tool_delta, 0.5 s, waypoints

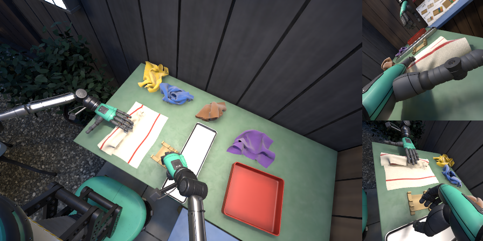R -21 681 108, -17 98 -6, -32 0 95, 42, tips 15 18 125, 21 75 126, 4 75 125, -13 76 121, -28 77 109. L -295 817 352, 32 94 -16, -84 35 42, 96, tips 122 -3 33, 27 -143 97, 4 -154 102, -17 -145 97, -40 -124 83. Base. Camera 1560, 5 90 43, 100 -5 0

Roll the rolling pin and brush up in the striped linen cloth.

R499499501500500500499t500500500i500500500m500500500r500499500l500500500 L496518498499500496500t500500500i500500500m500500500r500500500l500502502 B500500500
